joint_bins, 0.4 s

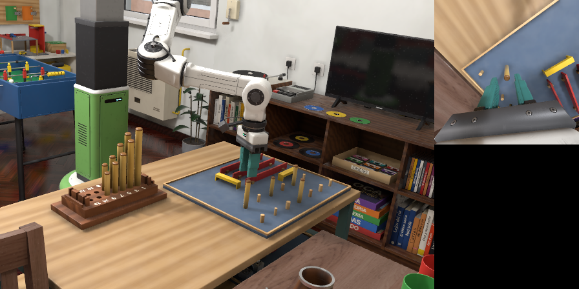R joints 58 64 -93 87 64 -86 -37, 868 -182 134, 0 0 -100, -92 38 0, 35. Torso joints 542. Base. Camera 1621 -1225 658, -61 72 -33, 74 66 8

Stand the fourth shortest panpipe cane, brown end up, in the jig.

127 127 127 126 127 130 128 95 128 128 128 128
